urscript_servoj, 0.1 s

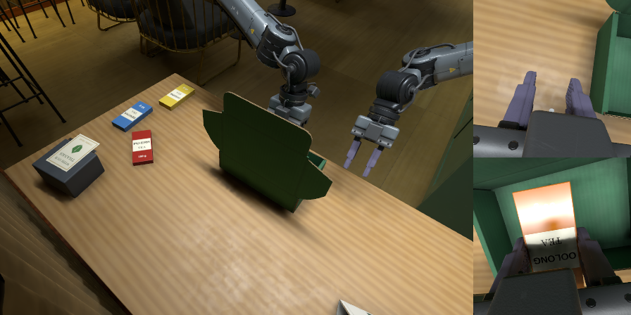R joints 10 19 -74 96 -7 -73 86, 265 23 120, 24 7 -97, -7 -99 -9, 56. L joints -12 45 -75 107 56 -41 31, 225 221 124, 60 6 -80, -3 -100 -9, 38. Torso joints 672. Base. Camera 775 205 678, -55 -34 -77, -57 82 5
servoj([0.1733, 0.3247, -1.2903, 1.6750, -0.1177, -1.2730, 1.5092]) # right
rq_move(102) # right
servoj([-0.2095, 0.7869, -1.3163, 1.8743, 0.9729, -0.7220, 0.5407]) # left
rq_move(152) # left
set_torso([0.672])
set_base([0.000, 0.000, 0.0000])

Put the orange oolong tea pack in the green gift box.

servoj([0.2137, 0.1947, -1.3221, 1.4867, -0.0931, -1.2053, 1.4905]) # right
rq_move(112) # right
servoj([-0.2096, 0.7879, -1.3163, 1.8747, 0.9713, -0.7217, 0.5422]) # left
set_base([0.000, 0.000, -0.0001])
